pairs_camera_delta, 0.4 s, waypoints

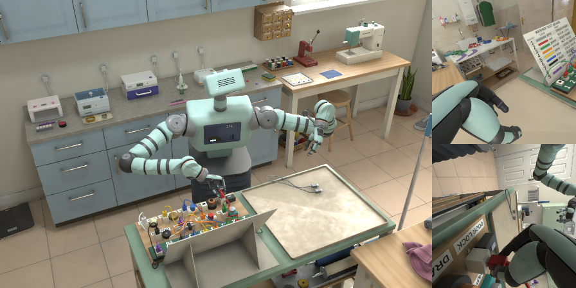R 26 229 1937, 37 93 2, 89 -36 30, 4, tips 11 27 104, 13 51 105, 6 38 53. L 407 32 1896, -48 78 41, -16 -54 83, 16, tips 13 -19 105, 12 -59 105, 5 -36 62. Base. Camera 1320, -2 -84 -55

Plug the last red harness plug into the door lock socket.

R: position x=+0 y=+8 z=+5 rotation rx=+0.3 ry=-0.2 rz=+0.1 grip=-4 thumb thumb_x=+7 thumb_y=+32 thumb_z=-16 index index_x=+7 index_y=-32 index_z=-18 middle middle_x=+0 middle_y=+0 middle_z=+0 | L: position x=+0 y=+0 z=-1 grip=+1 thumb thumb_x=+0 thumb_y=+0 thumb_z=+0 index index_x=+0 index_y=+0 index_z=+0 middle middle_x=+0 middle_y=+0 middle_z=+0 | base forward=+0 left=+0 turn_left=+0.0
